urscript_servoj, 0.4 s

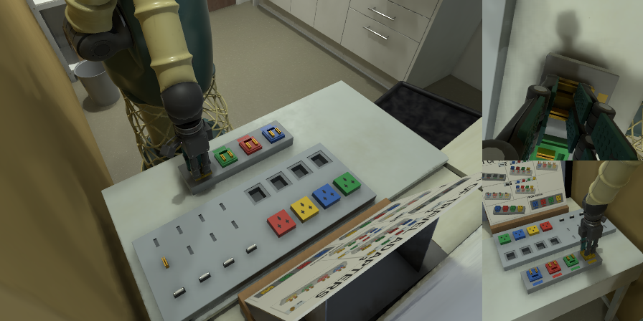R joints 157 -12 2 128 21 -30 80, 565 -156 68, -1 0 -100, -100 3 1, 21. Torso joints 442. Camera 1062 -315 705, -55 32 -77, 55 84 -4
servoj([2.7329, -0.2098, 0.0332, 2.2381, 0.3632, -0.5152, 1.3987])
rq_move(207)
set_torso([0.442])

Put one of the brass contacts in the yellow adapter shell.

rq_move(177)
